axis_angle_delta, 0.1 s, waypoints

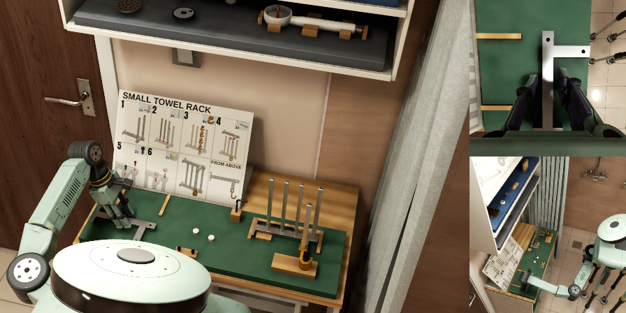R 669 274 58, -1 -34 -94, -100 3 0, 36. Base. Camera -355 -265 1375, 71 15 -69, 22 -97 1

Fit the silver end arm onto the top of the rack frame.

position: 0.0 0.0 -0.5; rotation: 0.58 -0.42 -0.69 0.5
